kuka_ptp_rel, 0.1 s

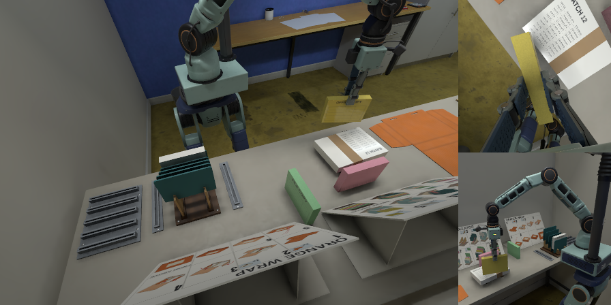R joints -37 40 24 87 -18 56 0, 367 446 199, 1 1 -100, 91 -41 0, 24. Torso joints 414. Base. Camera 842 -151 638, -66 17 -73, 34 94 -8

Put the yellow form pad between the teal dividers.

PTP_REL {A1 1.64, A2 -2.62, A3 -1.20, A4 3.20, A5 1.53, A6 -1.09, A7 3.08}
GRIP(16.7)
